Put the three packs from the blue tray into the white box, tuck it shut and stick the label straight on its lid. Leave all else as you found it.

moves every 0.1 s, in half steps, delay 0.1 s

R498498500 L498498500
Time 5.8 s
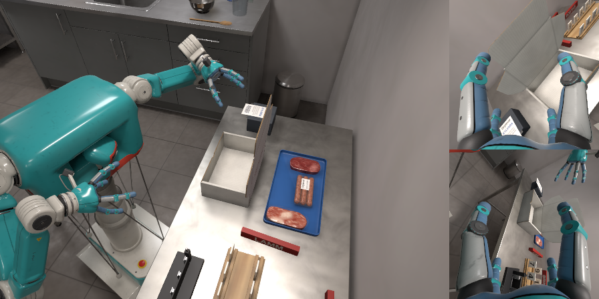C547 R421677377564542564577466446126t500427623i572500623m500572623r428500623e358716319 L505655464565545439440481422126t500573623i573500623m500427623r427500623e472685543

R498496500 L498494500
R498488502e492484492 L498488502e498490502
R500478502e486468486 L498480502e496482504
R498472502e482460488 L498472502e496474504
R498466500e482456490 L498464500e496466504
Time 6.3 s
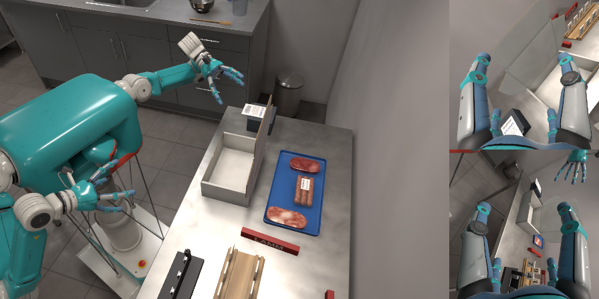C547 R421674377564542564577466446126t500427623i572500623m500572623r428500623e357713317 L505652464565545439440481422126t500573623i573500623m500427623r427500623e471683544

R500456500e484448490 L500456500e496458504
R500450500e488442490 L500450502e496452504
R498444502e492438488 L498444502e498446504
R498450502e492444492 L498450500e498452504
R498454500e490450494 L498454500e498456502
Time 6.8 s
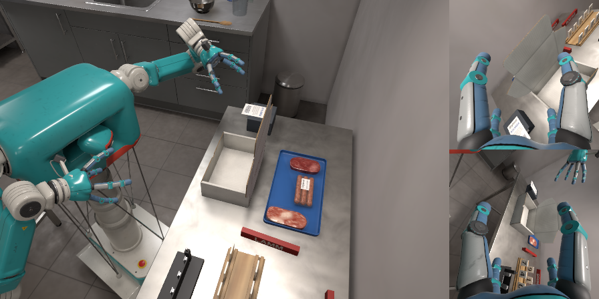C547 R421662377564542564577466446126t500427623i572500623m500572623r428500623e353698314 L505639464565545439440481422126t500573623i573500623m500427623r427500623e471670545

R498456500e490452496 L500456500e496458502
R500456500e492452496 L500454502e496458504
R500458500e492456498 L498458502e496460502
R498458500e492456498 L498458500e498460502
R498456502e492452496 L500456500e498458502
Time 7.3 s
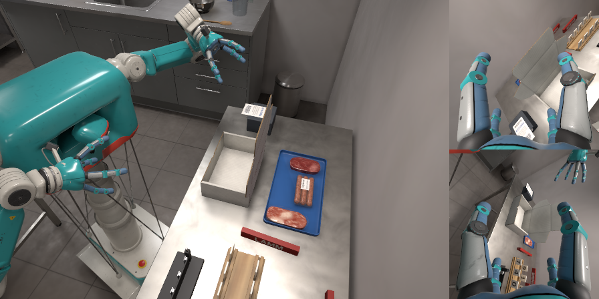C547 R421650377564542564577466446126t500427623i572500623m500572623r428500623e351684313 L505628464565546439440481422126t500573623i573500623m500427623r427500623e470658545

R500456502e492452496 L500456500e498458502
R500454500e494452498 L498456500e498458502
R498454500e494452496 L498454502e498456502
R498456500e494454496 L498456502e498458502
R500460502e494456498 L498458500e498462502
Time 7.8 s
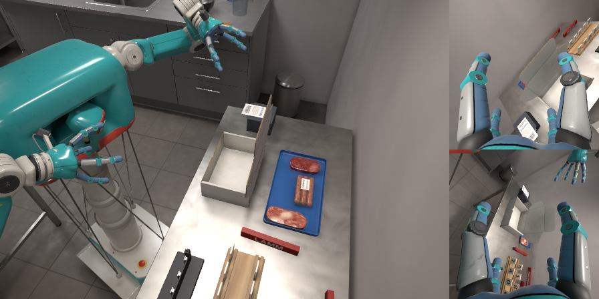C547 R421639377564542564577466446126t500427623i572500623m500572623r428500623e350671312 L505616464565545439440481422126t500573623i573500623m500427623r427500623e469646546

R500456502e494454498 L500456500e498458502
R498454500e494452496 L500456500e498456502
R498458500e494456496 L498458502e498460502
R498462500e494460498 L498460502e498464500
R500460502e494458498 L500458500e498462500
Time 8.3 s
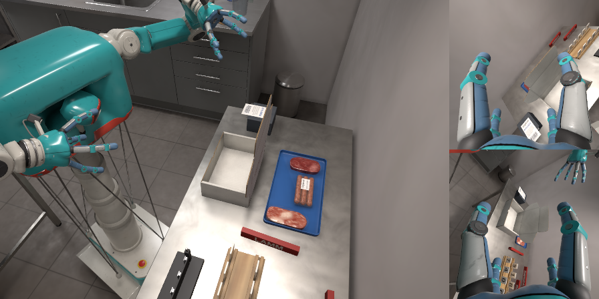C547 R421628377564542564577466446126t500427623i572500623m500572623r428500623e348658311 L505605464565546439440481422126t500573623i573500623m500427623r427500623e469634546

R500454502e494452496 L500456500e498458502
R498452500e494450496 L498454500e498456502
R498454500e494452496 L498454500e498458502
R498458502e494454498 L498456500e498460500
R500454500e494450496 L498454502e498456502
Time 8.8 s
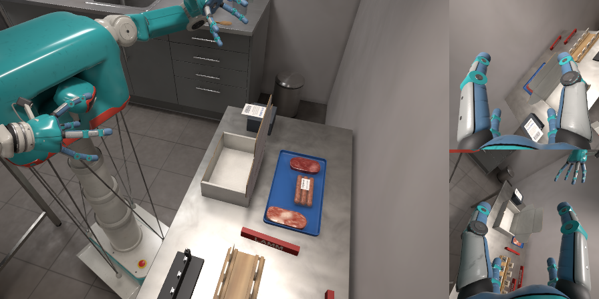C547 R421616377564542564577466446126t500427623i572500623m500572623r428500623e347645310 L505594464565545439440481422126t500573623i573500623m500427623r427500623e469623546

R500452500e494448494 L498454502e498456502
R498458502e492452496 L498456502e498460502
R498466502e488458498 L500464500e498468500
R498474500e488466498 L500474500e498476502
R498482500e490476496 L498484500e498486502
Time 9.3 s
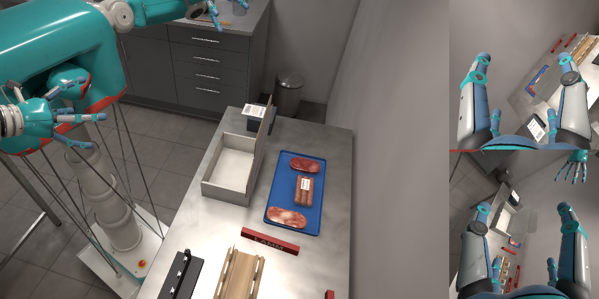C547 R421606377564542564577466446126t500427623i572500623m500572623r428500623e345632309 L505583464565545439440481422126t500573623i573500623m500427623r427500623e468612547

Re494486496 Le498494502
hold
L500496502
hold
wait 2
L498496498
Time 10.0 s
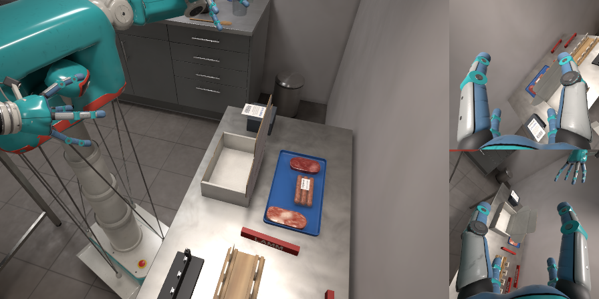C547 R421605377564542564577466446126t500427623i572500623m500572623r428500623e343629308 L505582464565545439440481422126t500573623i573500623m500427623r427500623e468610547

L496500490498504502500
L492504478496508506500
L488506464492512508500e504494496
L482510452490514512500e504490500
L476514444488518516500e506490496
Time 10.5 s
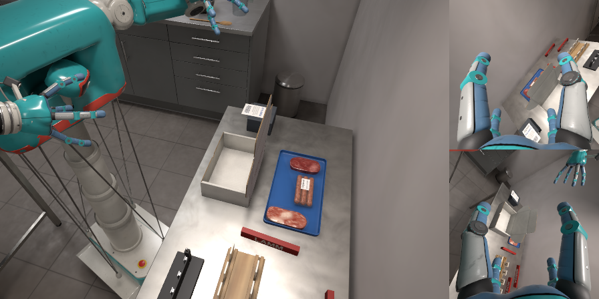C547 R421605377564542564577466446126t500427623i572500623m500572623r428500623e343629308 L503584457559546433436475427126t500573623i573500623m500427623r427500623e469609546

L473518438486520522500e508490494
L469522434484522526500e508490494
L463522430480522532500e510490490
L459524430478520538500e510486488
L459524432478518542500e508480494
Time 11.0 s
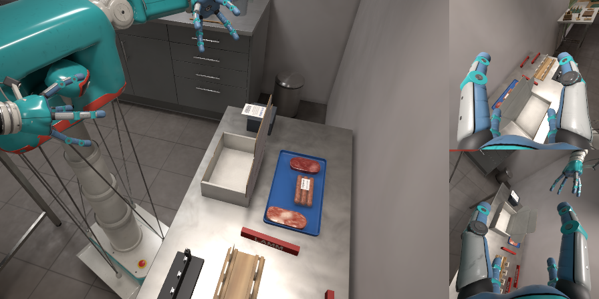C547 R421605377564542564577466446126t500427623i572500623m500572623r428500623e343629308 L493591437530545416434446448126t500573623i573500623m500427623r427500623e472604544

L461524438476516546500e508484490
L464524444476512552500e508484490
L470524450476508556500e506480494
L480520458476502558500e506478496
Re500504500 L492520466475496560500e504482496
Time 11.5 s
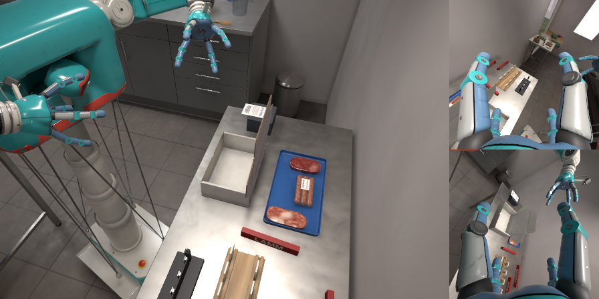C547 R421605377564542564577466446126t500427623i572500623m500572623r428500623e343628308 L485597422505533406461414468126t500573623i573500623m500427623r427500623e473600542

Re502500500 L506520474475490560500e502482496
L520518484475484560500e500482498
L530520492478478558500e500484498
L540524500478474554500e500482500
L550526510478472550500e498482500
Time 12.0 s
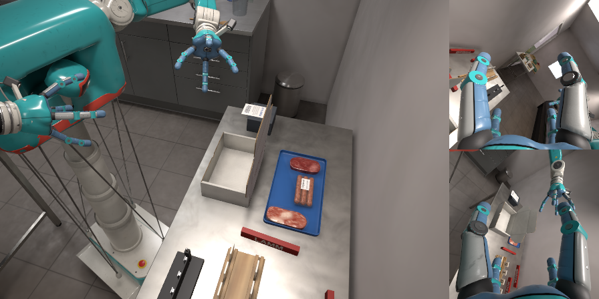C547 R421605377564542564577466446126t500427623i572500623m500572623r428500623e343629308 L490603417505512401517402489126t500573623i573500623m500427623r427500623e474595541

L556528520480470546500e496484502
L560530527484468542500e496484504
L558528532484468536500e496486504
L554528536486470530500e496488502
L548528538488472526500e496488502
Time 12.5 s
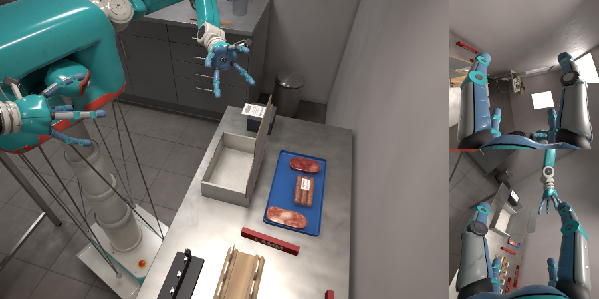C547 R421605377564542564577466446126t500427623i572500623m500572623r428500623e343628308 L506611423531501405552416516126t500573623i573500623m500427623r427500623e473591542

L542522536490474520500e496494502
L534516532492478516500e496494504
L524514526494484512500e498496500
L516508518496490506500e500494498
L508504510498494502500
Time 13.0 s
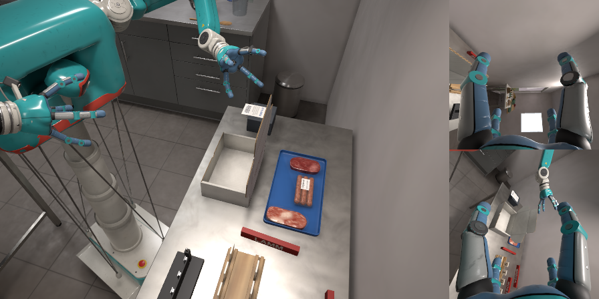C547 R421605377564542564577466446126t500427623i572500623m500572623r428500623e343629308 L516617432549499413560428534126t500573623i573500623m500427623r427500623e472588543

hold
hold
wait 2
L498496500
L496494500
hold
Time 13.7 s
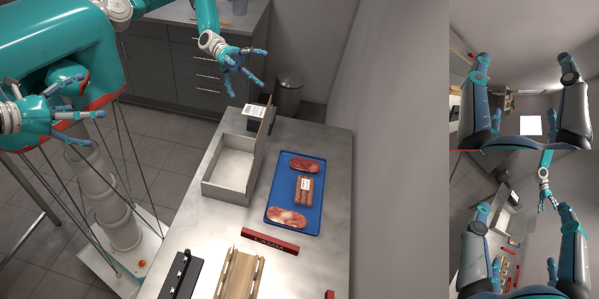C547 R421605377564542564577466446126t500427623i572500623m500572623r428500623e343629308 L517617433550499413560428535126t500573623i573500623m500427623r427500623e472588543

hold
hold
B502500500
B510500498
B522500496
L506500496500500502500 B534500492
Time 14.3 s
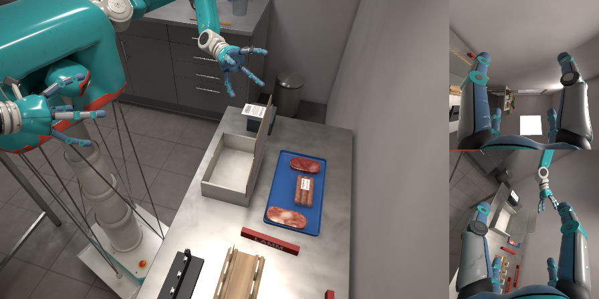C547 R422604377564542564577465446126t500427623i572500623m500572623r428500623e345629307 L517617432550499413559428535126t500573623i573500623m500427623r427500623e473588542

B544499488
R508500494 B553499486
B560499487
B563499488
B563499488
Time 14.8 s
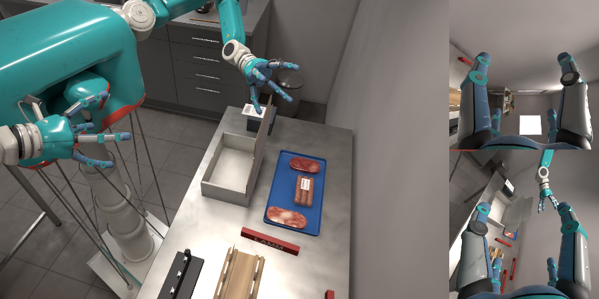C547 R443605356567542561575466443126t500427623i572500623m500572623r428500623e364629289 L540617408546499411562428533126t500573623i573500623m500427623r427500623e503588517

B560498490
B555498492
B547497496
B536497500
B524497504
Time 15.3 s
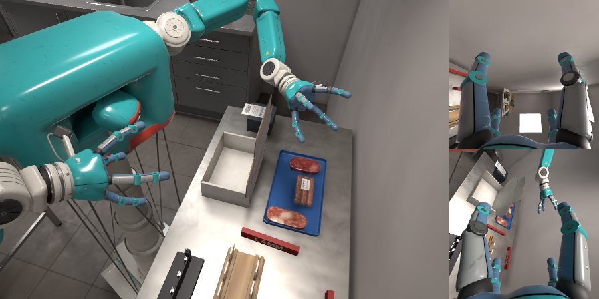C547 R461605336569542558572466439126t500427623i572500623m500572623r428500623e377628276 L561617383542500409563428530126t500573623i573500623m500427623r427500623e526588497

B511496509
hold
hold
hold
hold
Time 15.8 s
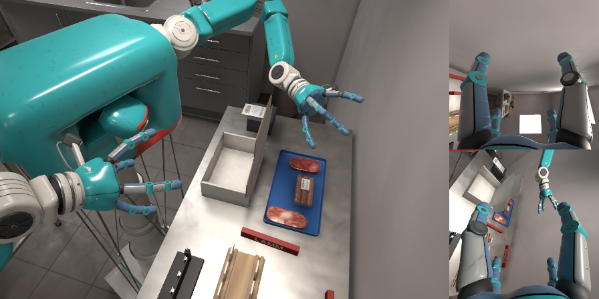C547 R465604333569542559572466440126t500427623i572500623m500572623r428500623e382628271 L565617381543499410563428530126t500573623i573500623m500427623r427500623e530588494

hold
hold
hold
hold
hold
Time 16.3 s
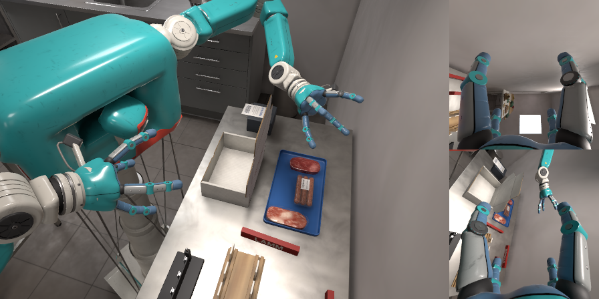C547 R465605333569542559572466440126t500427623i572500623m500572623r428500623e382629271 L565617381543499410563428530126t500573623i573500623m500427623r427500623e530588494

B500500500 E501501
E516507
E543518
E570529
E580534
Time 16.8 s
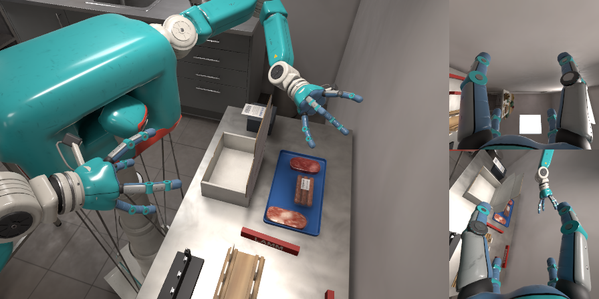C547 R465605333569542559572466440126t500427623i572500623m500572623r428500623e382629271 L565617381543499410563428530126t500573623i573500623m500427623r427500623e529588494

E568529
hold
hold
hold
hold
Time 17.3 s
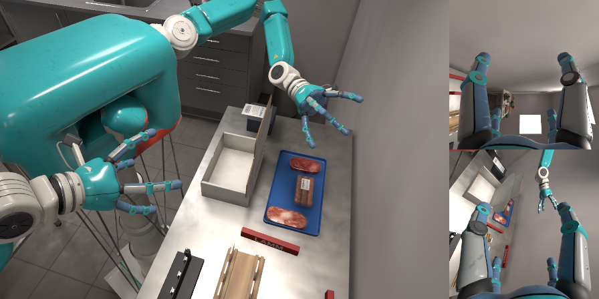C547 R465605333569542559572466440126t500427623i572500623m500572623r428500623e382629271 L565617381543499410563428530126t500573623i573500623m500427623r427500623e530588494

hold
hold
hold
R496510501498500499500t500507500i493500500m500493500r507500500 L501510503505496506500t500495500i495500500m500505500r505500500
R492522500496498499500t500512500i488500500m500488500r512500500 L507526504511494512500
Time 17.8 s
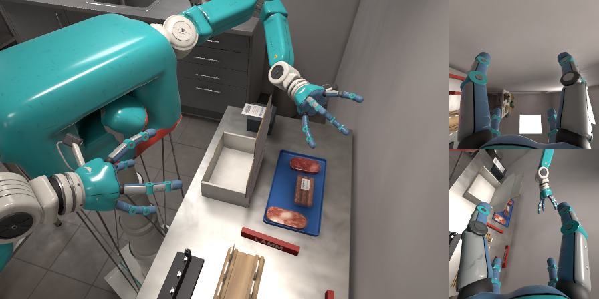C547 R465605333569542559572466440126t500427623i572500623m500572623r428500623e382629271 L565617381543499410563428530126t500573623i573500623m500427623r427500623e530588494

R489528501494498498500t500511500i489500500m500489500r511500500 L513546506517490518500t500495500i495500500m500505500r505500500
R489528501494498498500t500509499i490500499m500490499r510500499 L517564507523488522500t500496500i496500500m500504500r504500500
R487534500492496500500t500506500i490500500m500490500r510500500 L520576508524486524500i496500500m500504500r504500500
R485542500490496499500t500505500i489500500m500489500r511500500 L522586511524486524500t500497500
R485544500490496497500t500505500i488500500m500488500r512500500 L519584512524486524500t500499501i496500501m500504501r504500501
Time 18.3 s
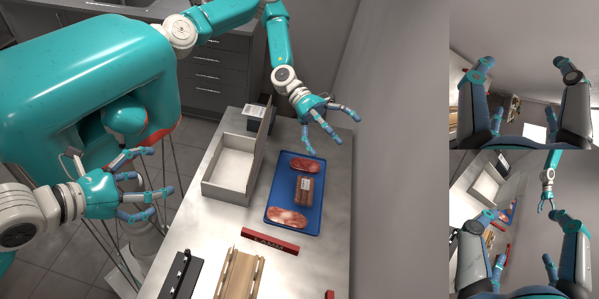C547 R463613333568544558573462443100t500443623i556500623m500556623r444500623e377633273 L569632382550521416572436526116t500565623i565500624m500435624r435500624e532589492

R483544501492496498500t500506500i489500500m500489500r511500500 L515574513524486524500t500491502i484500502m500516502r516500502
R483546501492496500500t500508500i489500500m500489500r511500500 L512564516523484526500t500499500i497500500m500503500r503500500
R484546499490496499500t500508500i488500500m500488500r512500500 L509558518523484526500t500492501i488500501m500512501r512500501
R485546500490496497500t500509500i489500500m500489500r511500500 L507552517523484526500t500504498i508500498m500492498r492500498
R485548500490496497500t500508500i495500500m500495500r505500500 L503548518523484526500
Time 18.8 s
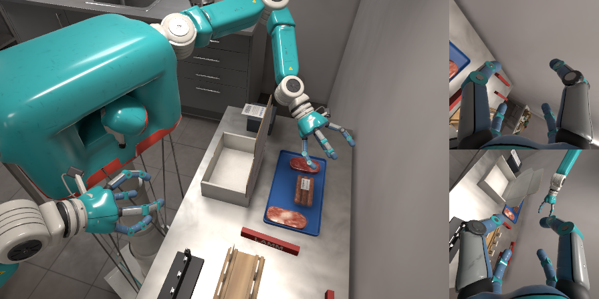C547 R459626333567548556574456449074t500453623i540500624m500540624r460500624e368638276 L574653386552550431582449524101t500560625i555500625m500445625r445500625e535590485

R484548499490496499500t500512500i495500500m500495500r505500500 L502548520523484526500
R484546499490496499500t500503500i494500499m500494499r506500499 L502548521523484526500e514482462
R483546501490496499500t500513497i478500493m500478493r522500493 L501548523521484526500e513486464
R485546500490498497500t500503499i498500499m500498499r502500499 L500550525521484527500
R485542500492498498500t500512497i489500496m500489496r511500496 L499554529523486528500
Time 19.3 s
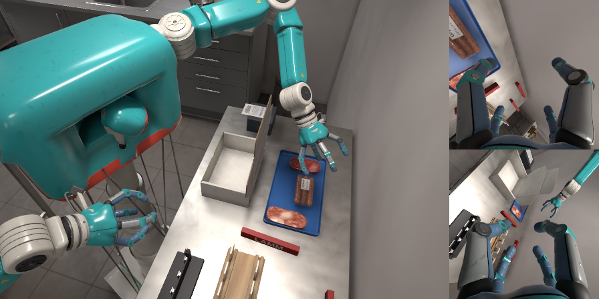C547 R455641332566552554575450457041t500468622i523500621m500523621r477500621e357643281 L575669393544576453590466529112t500563623i563500623m500437623r437500623e540586475

R485540502492496500500t500499501i510500503m500510503r490500503 L501556532523486528500
R485540500492496500500 L499554529521484526500
R488540498492498498500 L499554529521484526500
R490534499492498498500 L499554531521484527500
R489528501494498500500 L499552529521484527500
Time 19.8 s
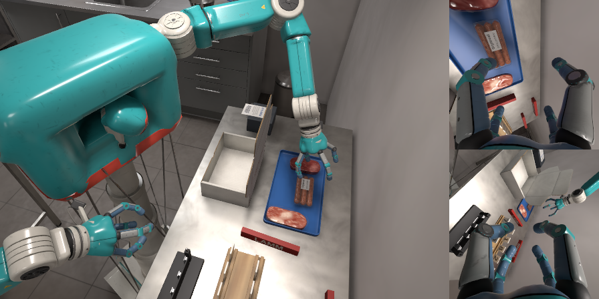C547 R452651332566554552575446462048t500469623i530500623m500530623r470500623e351645284 L574683400529592472592481535112t500563623i563500623m500437623r437500623e542587467

R489526501494498500500 L500548527521486526500
R491526501494498498500 L499542523521486526500
R492522500496498499500 L498530518518488522500
R492516500496498499500e490508512 L498520514515490517500
R493514502 L500512508512492514500
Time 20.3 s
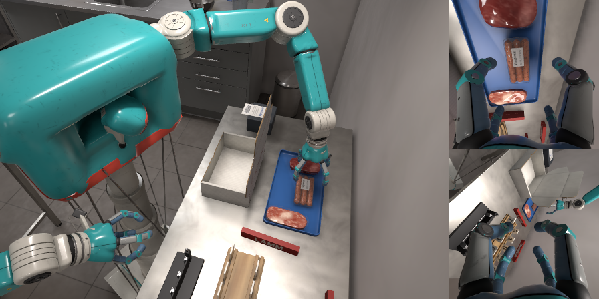C547 R449659331565556550575443467050t500468623i531500623m500531623r469500623e346646287 L574696407508599493589496545112t500563623i563500623m500437623r437500623e545593458

R495514503498498499500 L499508504509494511500
R496508501 L499502504505496506500
L499498502
hold
hold
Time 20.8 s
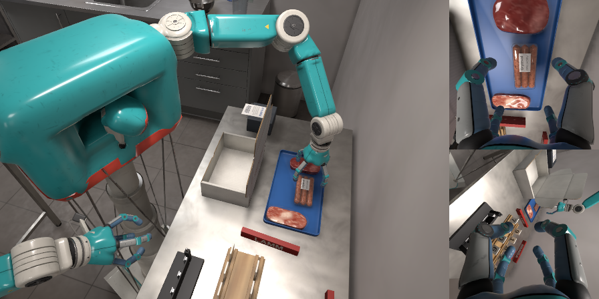C547 R448662331565557550575442469050t500468623i531500623m500531623r469500623e345647289 L574698409500600500587500549112t500563623i563500623m500437623r437500623e545597455

hold
hold
R499496502
hold
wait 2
L499518497i501500500m500499500r499500500
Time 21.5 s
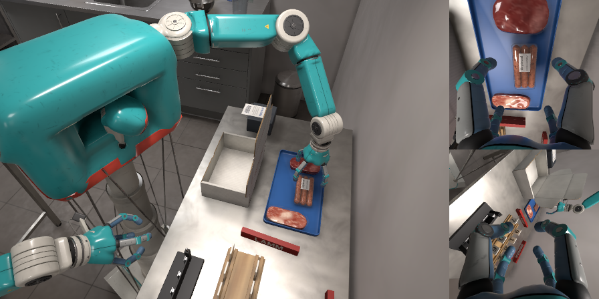C547 R448662332565557550575442469050t500468623i531500623m500531623r469500623e345647289 L574698409500600500587500549112t500563623i563500623m500437623r437500623e545597455

L500540494
L498552493
L499554496e498538472
L499552497
L499546497
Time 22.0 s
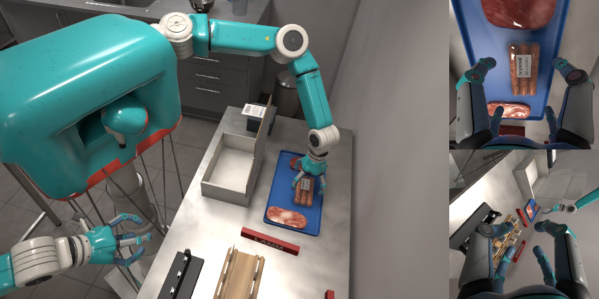C547 R448662332565557550575442469050t500468623i531500623m500531623r469500623e345647289 L574710407500600500587500549114t500563623i563500623m500437623r437500623e545604450

L498536499
L500528500
L499514502
hold
hold
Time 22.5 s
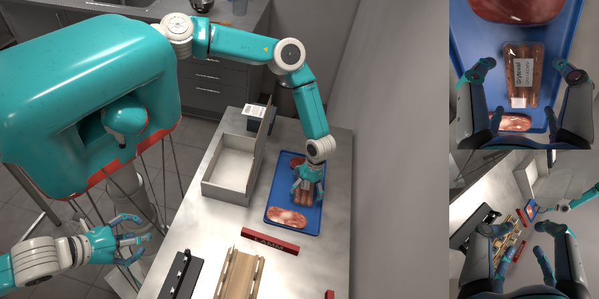C547 R448662332565557550575442469050t500468623i531500623m500531623r469500623e345647289 L574718407500600500587500549114t500563623i563500623m500437623r437500623e544612447

hold
L500500500
L500506500
L498508499
L497508501
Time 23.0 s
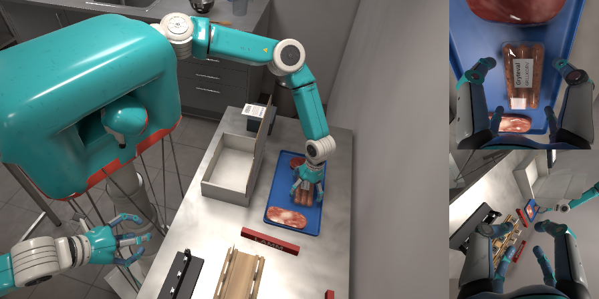C547 R448662332565557550575442469050t500468623i531500623m500531623r469500623e345647289 L574720407500600500587500549114t500563623i563500623m500437623r437500623e544613446

L499508502
L499510502
L500510500
L498508499
L497508501
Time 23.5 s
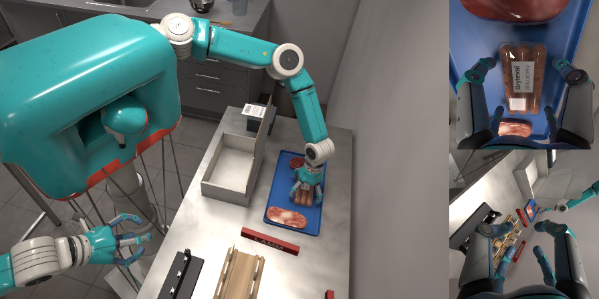C547 R448662332565557550575442469050t500468623i531500623m500531623r469500623e345647289 L574723407500600500587500549114t500563623i563500623m500437623r437500623e543616446

L499508502
L500510500
L500510500
L497508501
L497498501
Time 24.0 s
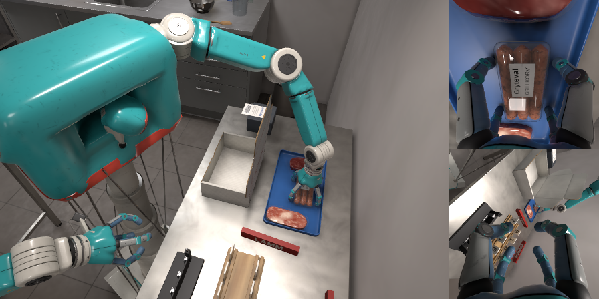C547 R448662332565557550575442469050t500468623i531500623m500531623r469500623e345647289 L574725407500600500587500549114t500563623i564500623m500437623r437500623e542619445

hold
hold
hold
hold
hold
